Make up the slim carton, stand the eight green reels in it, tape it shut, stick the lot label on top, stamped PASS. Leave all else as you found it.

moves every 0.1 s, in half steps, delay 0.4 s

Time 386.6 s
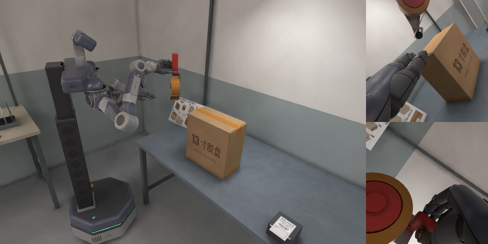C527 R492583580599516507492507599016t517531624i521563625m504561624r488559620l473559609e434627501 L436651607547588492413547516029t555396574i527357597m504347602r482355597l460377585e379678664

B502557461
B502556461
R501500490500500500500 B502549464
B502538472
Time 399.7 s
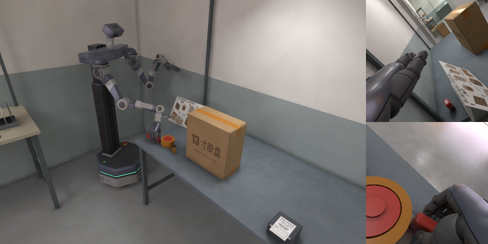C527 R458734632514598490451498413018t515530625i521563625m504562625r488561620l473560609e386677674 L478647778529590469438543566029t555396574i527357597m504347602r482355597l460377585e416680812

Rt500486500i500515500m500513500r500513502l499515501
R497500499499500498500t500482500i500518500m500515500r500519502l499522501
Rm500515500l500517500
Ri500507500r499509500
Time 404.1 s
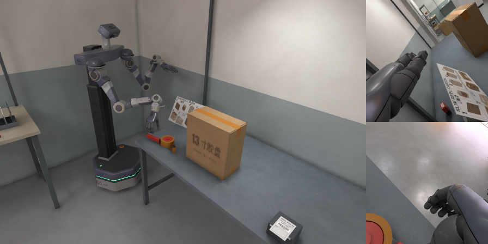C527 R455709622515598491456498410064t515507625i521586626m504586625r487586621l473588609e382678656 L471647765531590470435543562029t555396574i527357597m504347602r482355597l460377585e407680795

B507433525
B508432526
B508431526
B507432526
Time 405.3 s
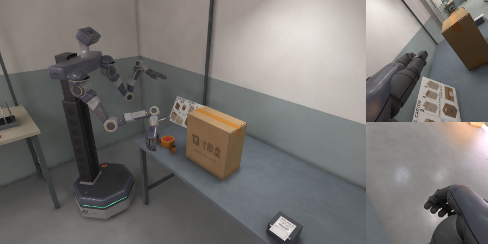C527 R464709566517598495477499403064t515507625i521586626m504586625r487586621l473588609e386678583 L449647709537590478422543547029t555396574i527357597m504347602r482355597l460377585e379680725

B502481507
R499498503 B501490504
B500496501
B501495502
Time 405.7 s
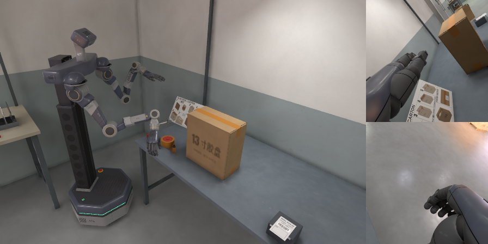C527 R467709556517598495481499402064t515507625i521586626m504586625r487586621l473588609e389678570 L446647698537590480421543544029t555396574i527357597m504347602r482355597l460377585e376680711

B503488505
B506480508
B508473510
B510466512
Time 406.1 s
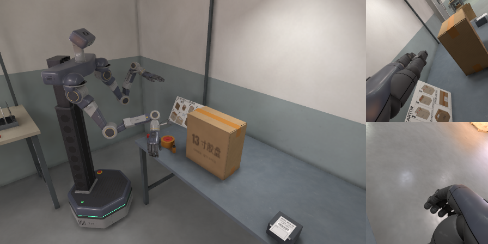C527 R468709555517598495482499402064t515507625i521586626m504586625r487586621l473588609e389678567 L445647697538590480420543543029t555396574i527357597m504347602r482355597l460377585e375680708

B512460515
B514455517
B515451519
B516446521
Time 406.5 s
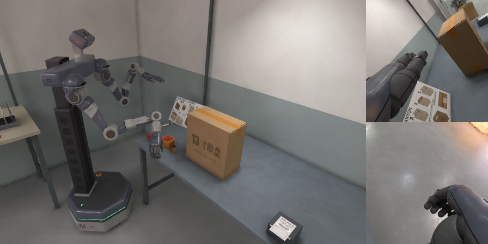C527 R473709547517598496485499401064t515507625i521586626m504586625r487586621l473588609e394678558 L446647689538590481419543540029t555396574i527357597m504347602r482355597l460377585e376680698

B518442523
B519439524
B520436524
B520434525
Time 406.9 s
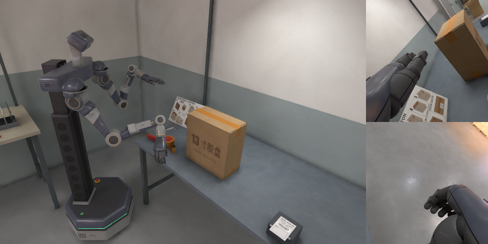C527 R483709534518598497490499400064t515507625i521586626m504586625r487586621l473588609e403678540 L448647674539590483417543535029t555396574i527357597m504347602r482355597l460377585e377680679

B521433526
B521432526
B521432526
B520434526
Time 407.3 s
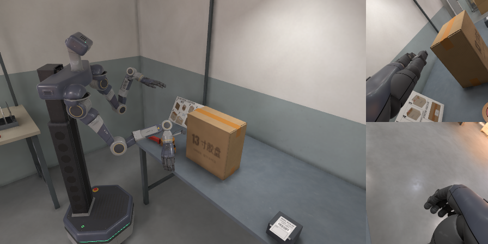C527 R497709517518598498498499400064t515507625i521586626m504586625r487586621l473588609e417678517 L451647654540590486414543529029t555396574i527357597m504347602r482355597l460377585e380680654

B520435525
B519437524
B518440523
B517445522
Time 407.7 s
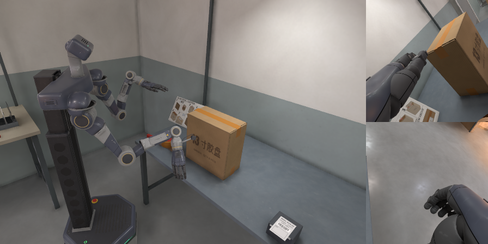C527 R513709501518598500506499400064t515507625i521586626m504586625r487586621l473588609e434678495 L457647633541590490412543522029t555396574i527357597m504347602r482355597l460377585e386680628

B516449520
B514453518
B512458516
B511464514
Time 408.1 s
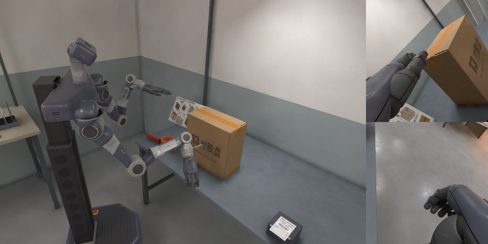C527 R528709487518598501513499401064t515507625i521586626m504586625r487586621l473588609e450678476 L463647615542590493411543516029t555396574i527357597m504347602r482355597l460377585e393680605

B509471511
B507478509
B505484506
B502491504
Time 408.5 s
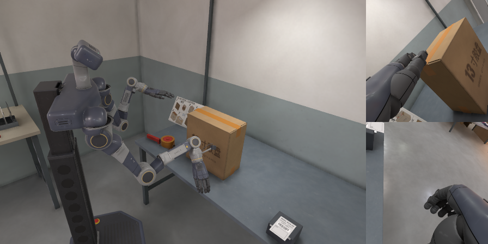C527 R540709478518598502518499402064t515507625i521586626m504586625r487586621l473588609e462678463 L468647603542590495410543511029t555396574i527357597m504347602r482355597l460377585e398680590

B500496502
B499495502
B499488504
B498480507
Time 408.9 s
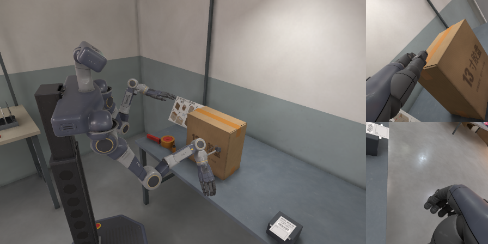C527 R545709475518598502520499402064t515507625i521586626m504586625r487586621l473588609e467678458 L470647598542591496410542510029t555396574i527357597m504347602r482355597l460377585e401680583

B497472510
B496465512
B496459515
B495454517
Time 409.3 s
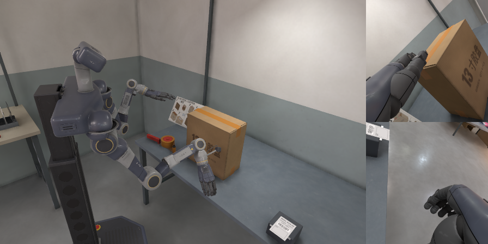C527 R546709474518598502521498402064t515507625i521586626m504586625r487586621l473588609e468678454 L469647596543590496410543508029t555396574i527357597m504347602r482355597l460377585e401680579

B495449519
B495444521
B494440523
B494437524
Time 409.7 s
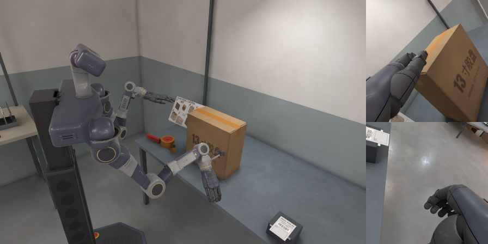C527 R550709464518598503525499403064t515507625i521586626m504586625r487586621l473588609e472678445 L469647583543590498410543505029t555396574i527357597m504347602r482355597l460377585e401680567

B494434525
B494431526
B493430526
B493429526
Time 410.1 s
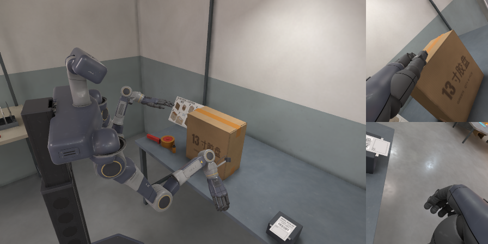C527 R558709448517598504532499405064t515507625i521586626m504586625r487586621l473588609e484678421 L469647561543590501410543498029t555396574i527357597m504347602r482355597l460377585e402680537

B493429526
B494430526
B494433525
B494435524
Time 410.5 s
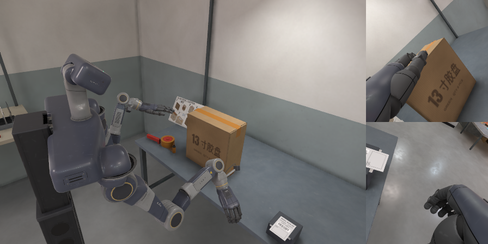C527 R567709434517598506539499408064t515507625i521586626m504586625r487586621l473588609e493678405 L470647540542590504410543492029t555396574i527357597m504347602r482355597l460377585e405680516

B494438523
B494442522
B494447520
B495452518
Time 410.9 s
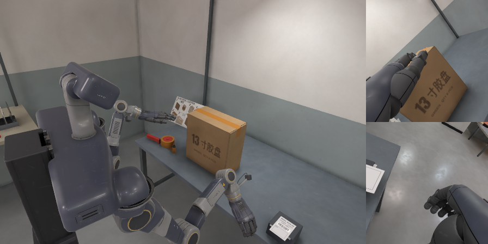C527 R581709417516598507547499412064t515507625i521586626m504586625r487586621l473588609e511678378 L475647514542590508411543484029t555396574i527357597m504347602r482355597l460377585e412680480

B496457516
B496463514
B497470511
B498477508
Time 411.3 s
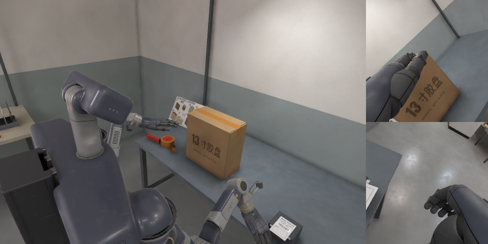C527 R589709407516598508552499414064t515507625i521586626m504586625r487586621l473588609e521678366 L478647498541590510412543479029t555396574i527357597m504347602r482355597l460377585e417680463

B498484506
B499492504
hold
hold
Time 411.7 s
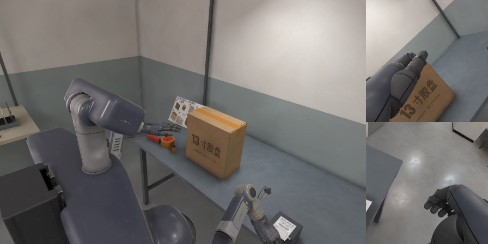C527 R597709399515598509555499417064t515507625i521586626m504586625r487586621l473588609e531678354 L482647485541590512413543475029t555396574i527357597m504347602r482355597l460377585e423680446

hold
hold
hold
hold
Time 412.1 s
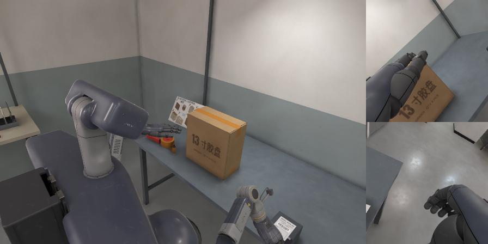C527 R597709399515598509556499417064t515507625i521586626m504586625r487586621l473588609e532678353 L482647485541590512413543475029t555396574i527357597m504347602r482355597l460377585e423680444

R499506498e501504502 L499504498e500506500
R499516498e501516502 L499516498e500518500
R499530498e501530502 L499530498e501532502
R499540498e501540502 L499540498e502542499
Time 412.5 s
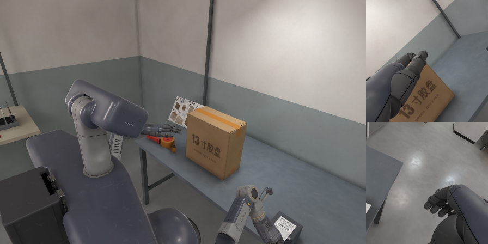C527 R597709399515598509556499417064t515507625i521586626m504586625r487586621l473588609e532678353 L482647484541590512413543475029t555396574i527357597m504347602r482355597l460377585e423680444

R499550498e500542500 L501550497e501548493
R499548498e500542500 L501548497e501546493
R501544497e501540502 L498544496e500544496
R501540497e501540502 L498540496e502542499
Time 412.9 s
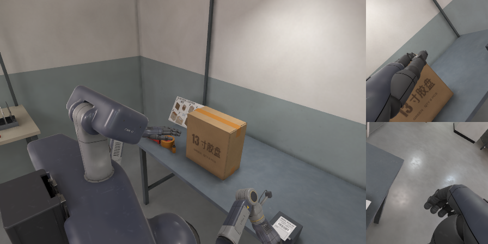C527 R597715399515598509556499417064t515507625i521586626m504586625r487586621l473588609e532684353 L482653485541590512413543475029t555396574i527357597m504347602r482355597l460377585e423686444

R499540498e501540502 L499538498e501540502
R499538498e501540502 L499538498e501540502
R499538498e501540502 L499538498e501540502
R499538498e501540502 L501538497e501540502
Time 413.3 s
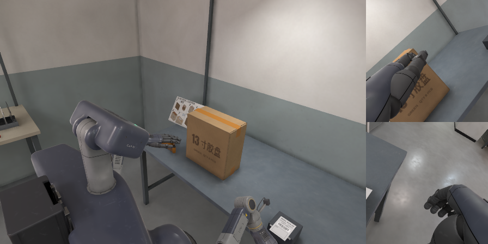C527 R597726399515598509556499417064t515507625i521586626m504586625r487586621l473588609e532693353 L482664484541590512413543475029t555396574i527357597m504347602r482355597l460377585e424696442

R499540498e501540502 L501538497e501540502
R499540498e501540502 L499538498e501540502
R499538498e501540502 L499538498e501540502
R499532498e504538503 L499534498e498538505
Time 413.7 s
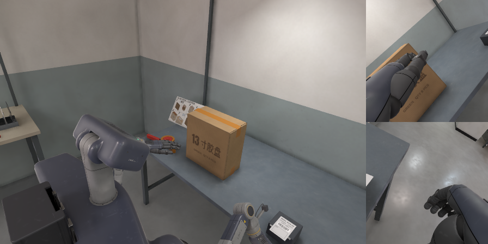C527 R597735399516598509556499417064t515507625i521586626m504586625r487586621l473588609e532702353 L482673485541590512413543475029t555396574i527357597m504347602r482355597l460377585e424705442

R501522497e504534503 L499522498e498530513
R501510497e504516503 L499508498
hold
hold
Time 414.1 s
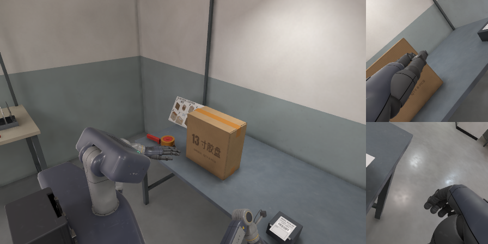C527 R597743399515598509556499417064t515507625i521586626m504586625r487586621l473588609e532711353 L482681485541590512413543475029t555396574i527357597m504347602r482355597l460377585e424714443

hold
hold
hold
Re514496492
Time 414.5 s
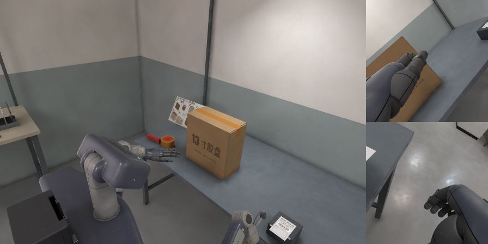C527 R597745399516598509556499417064t515507625i521586626m504586625r487586621l473588609e532714353 L482682485541590512413543475029t555396574i527357597m504347602r482355597l460377585e423716444

R500498500e532490483
Re539486479
Re539484479
R499500498e539480479
Re540478481
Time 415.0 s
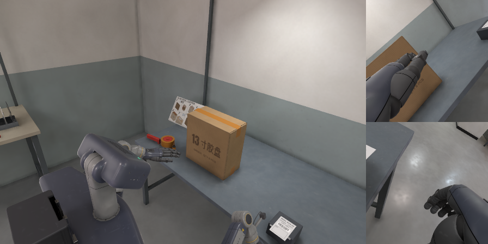C527 R597745399516598509556499417064t515507625i521586626m504586625r487586621l473588609e535713351 L482683485541590512413543475029t555396574i527357597m504347602r482355597l460377585e423716444

Re540474481
Re539472483
Re540468485
Re538466486
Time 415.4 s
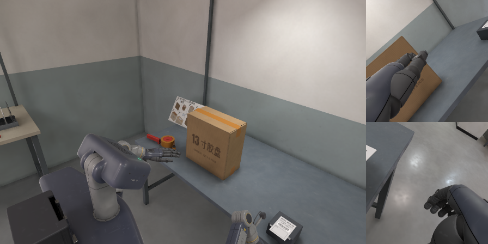C527 R597745399516598509556498417064t515507625i521586626m504586625r487586621l473588609e542710348 L482683485541590512413543475029t555396574i527357597m504347602r482355597l460377585e423716444

Re537462489
Re536460491
Re536456494
Re534454495
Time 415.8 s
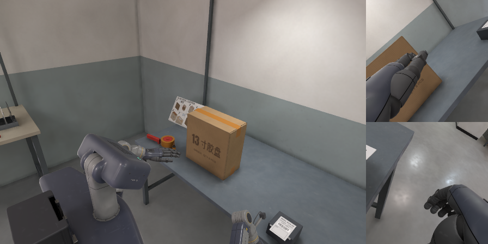C527 R597745399516598509556498417064t515507625i521586626m504586625r487586621l473588609e550704344 L482683485541590512413543475029t555396574i527357597m504347602r482355597l460377585e423716444

Re530454500
hold
Re507486501
R498500496
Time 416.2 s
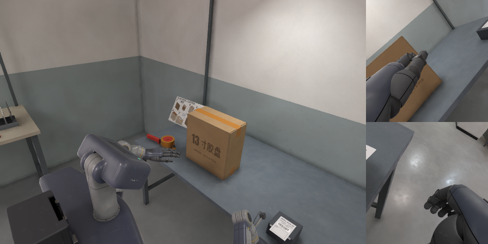C527 R597745399516598509556498417064t515507625i521586626m504586625r487586621l473588609e560693341 L482683485541590512413543475029t555396574i527357597m504347602r482355597l460377585e423716444

hold
hold
R498494501500494496500t500505500i500496500m500495500r500495500l500494500 L498488496
R499490503499486489500t500512500i500489500m500488500r500488500l500488500 L498472496
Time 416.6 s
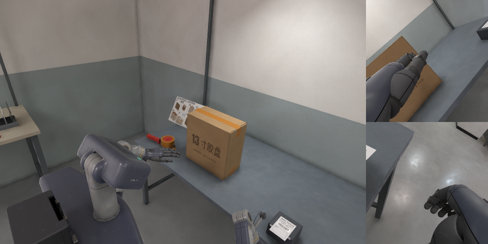C527 R597745399516598509556499417064t515507625i521586626m504586625r487586621l473588609e562689341 L482683485541590512413543475029t555396574i527357597m504347602r482355597l460377585e423716444

R502484504497476481500i500489500 L497446499
R502478504495466475500t500504500i500498500m500499500r500495500l500497500 L498424501
R503474505493460470500t501514498i500493499m500497499r500498500l500499500 L497408499500498500500e475426575
R503472505492458468500t500500499i500498500m500499500 L496402500e449410574
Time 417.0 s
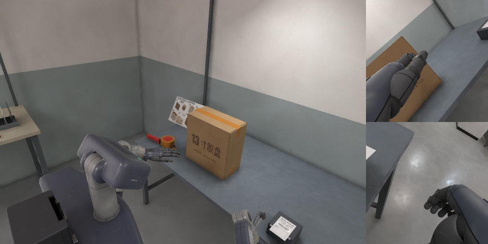C527 R597744399518598509558497419059t515510625i521584626m504583625r487583621l473584609e563689340 L482681484541590512413543475029t555396574i527357597m504347602r482355597l460377585e423714447

R503472505494458469500t501509498i500492499m500495499 L494406501e445406562
R503472505494458469500t500496500i500501500m500499500 L496416500e463416548
R505472504494458469500t500497501e517470468 L498440496500498500500e480440529
R505474504494456469500e517466468 L499464498e486462517
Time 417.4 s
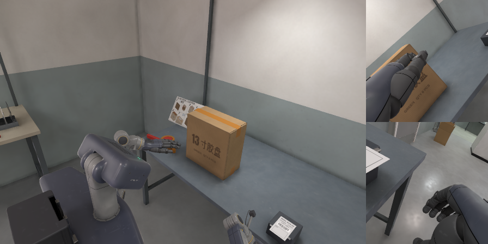C527 R599739401534593511575480437037t515523624i521574625m504576625r487575622l473578609e565686334 L481664485540591512413542474029t555396574i527357597m504347602r482355597l460377585e418699462

R504474503494456469500e514466467 L499482498
R504474503494458469500e513464470
R505472504493458467500e512460473
R506474503493458467500
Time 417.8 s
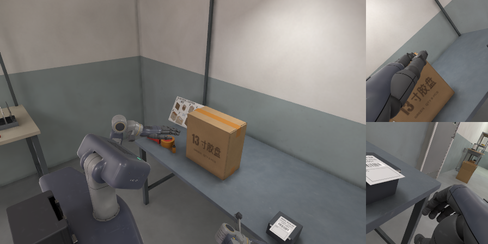C527 R600733402548585519584461462036t515522624i521573625m504573625r487574622l473577609e568682329 L481649485540591512413542473029t555396574i527357597m504347602r482355597l460377585e412686469

R506474503494458469500e504474457
R506474503494458469500e496492443
R506474503494458469500e491498439
R506474503494456469500e489496442
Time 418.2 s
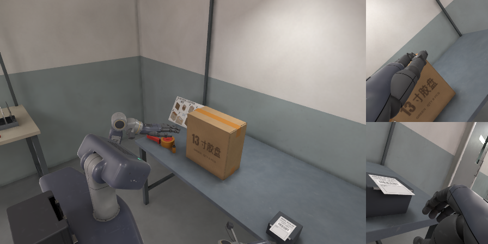C527 R602727404559573533579440492039t515519624i521574625m504574625r487574622l473577609e571674322 L481647485540591512413542473029t555396574i527357597m504347602r482355597l460377585e411684470

R506472503494458469500e487496443
R505474502496462472500e487496452
R505480502497472479500e490498465
R503488501498482488500e494498481
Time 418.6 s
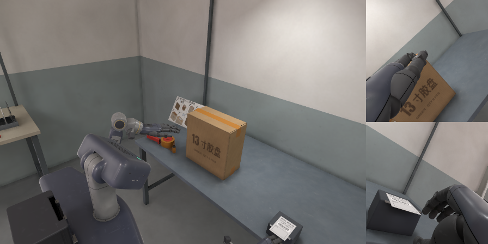C527 R603721406562561549561423519039t515519624i521574625m504574625r487574622l473577609e570670311 L481647485540591513413542473029t555396574i527357597m504347602r482355597l460377585e411684470

R502494499499490494500e497502495
hold
hold
hold
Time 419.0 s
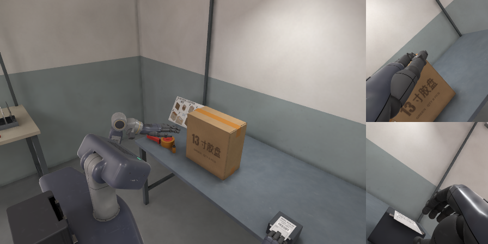C527 R605716407558551564535414537039t515520624i521574625m504574625r487574622l473577609e567669300 L481647485540591513413542473029t555396574i527357597m504347602r482355597l460377585e412684470

hold
R498498501
hold
R497498499
hold
